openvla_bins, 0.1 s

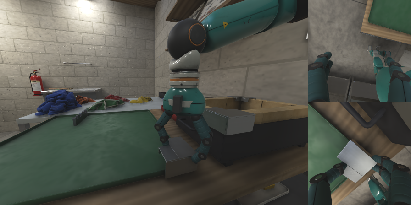R 63 110 249, 0 98 20, 87 10 -49, 56, tips 0 -36 145, 12 38 146, -12 36 146. L -414 -80 -91, 0 98 20, 90 -9 43, 126, tips 0 75 145, 12 -74 147, -12 -74 147. Base. Head -26 12. Camera 206, 0 -98 -20

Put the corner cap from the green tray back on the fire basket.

128 118 126 128 128 128 84 128 128 128 128 128 128 128 128 128 128 128 128 128 128 128 255 128 128 128 128 128 128 128 128 128 128 128 128 128 128
